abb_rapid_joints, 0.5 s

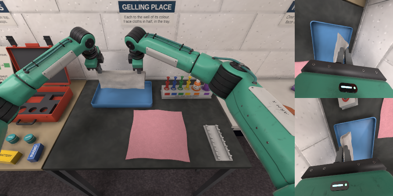R joints 87 4 -79 63 65 -87 -33, 757 46 986, 35 0 -94, -94 -1 -35, 4. L joints 76 36 -61 82 61 -91 -51, 758 260 987, 36 0 -93, 93 1 36, 4. Torso joints 591. Base. Head 0 44. Camera 139 2 1385, 71 0 -70, 0 -100 0
T_ROB_R: MoveAbsJ [87.1,3.8,-79.0,63.3,64.8,-87.4,-32.6], vmax, fine, tool0;
T_ROB_R: g_MoveTo 4.5;
T_ROB_L: MoveAbsJ [75.6,36.1,-61.2,81.7,61.2,-91.4,-51.5], vmax, fine, tool0;
T_ROB_L: g_MoveTo 4.4;
Set_torso [590.6];
Set_base [0.0,0.0,0.0];
Set_head [0.1,44.1];

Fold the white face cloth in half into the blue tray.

T_ROB_R: MoveAbsJ [87.5,-4.2,-78.4,41.2,61.8,-77.8,-44.6], vmax, fine, tool0;
T_ROB_R: g_MoveTo 4.2;
T_ROB_L: MoveAbsJ [77.9,28.4,-61.9,64.0,56.9,-83.1,-60.1], vmax, fine, tool0;
T_ROB_L: g_MoveTo 4.1;
Set_head [0.1,44.0];
